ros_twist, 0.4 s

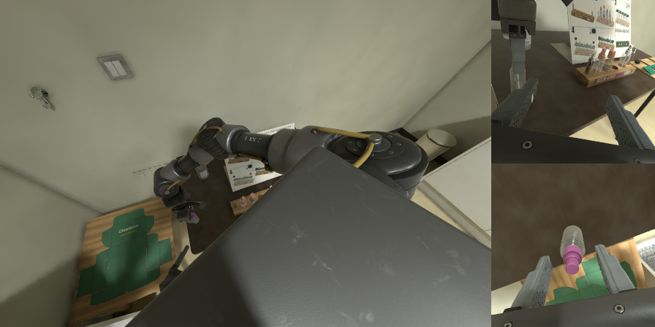R 464 -42 97, 0 0 -100, -83 56 0, 53. L 295 24 148, 47 -86 -22, -88 -48 0, 83. Base. Head -44 54. Camera 103 -50 864, 42 -41 -81, -70 -72 0

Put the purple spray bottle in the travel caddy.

right_twist: {linear: {x: -0.001, y: 0.000, z: -0.012}, angular: {x: 0.00, y: 0.00, z: 0.00}}
right_gripper: {position: 0.053}
left_twist: {linear: {x: 0.000, y: 0.000, z: 0.000}, angular: {x: 0.00, y: 0.00, z: 0.00}}
left_gripper: {position: 0.083}
cmd_vel: {linear: {x: 0.000, y: 0.000}, angular: {z: 0.000}}
head: {pan: 0.00, tilt: 0.00}
